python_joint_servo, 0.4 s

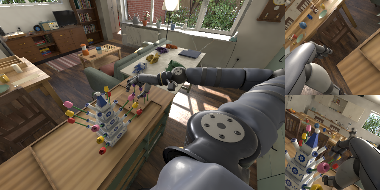R joints 78 109 -89 130 143 -18 -48, 417 -319 344, 36 44 -82, 78 35 53, 46, tips 15 16 125, 24 78 126, 6 78 126, -10 40 62, -21 39 56. L joints 81 58 -47 109 69 -99 41, 533 295 454, 0 0 -100, -100 0 0, 96, tips 15 12 123, 21 -106 124, 4 -106 125, -13 -107 122, -28 -104 102. Torso joints 826. Base. Head -46 43. Camera 107 -59 703, 51 -52 -68, -72 -70 0
right.servo_j([1.365, 1.907, -1.562, 2.265, 2.497, -0.308, -0.831])
right.gripper.move(0.046)
right.move_thumb(0.015, 0.016, 0.125)
right.move_index(0.024, 0.078, 0.126)
right.move_middle(0.006, 0.078, 0.126)
right.move_ring(-0.010, 0.040, 0.062)
right.move_little(-0.021, 0.039, 0.056)
left.servo_j([1.414, 1.012, -0.823, 1.906, 1.207, -1.720, 0.712])
left.gripper.move(0.096)
left.move_thumb(0.015, 0.012, 0.123)
left.move_index(0.021, -0.106, 0.124)
left.move_middle(0.004, -0.106, 0.125)
left.move_ring(-0.013, -0.107, 0.122)
left.move_little(-0.028, -0.104, 0.102)
torso.move(0.826)
base.move(0.000, 0.000, 0.000)
head.move(-0.800, 0.751)

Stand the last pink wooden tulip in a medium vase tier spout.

right.servo_j([1.014, 1.933, -1.219, 2.155, 2.233, -0.302, -0.423])
right.gripper.move(0.047)
right.move_index(0.024, 0.078, 0.125)
right.move_ring(-0.010, 0.040, 0.065)
right.move_little(-0.021, 0.039, 0.058)
left.servo_j([1.414, 1.013, -0.822, 1.908, 1.207, -1.720, 0.713])
head.move(-0.798, 0.751)
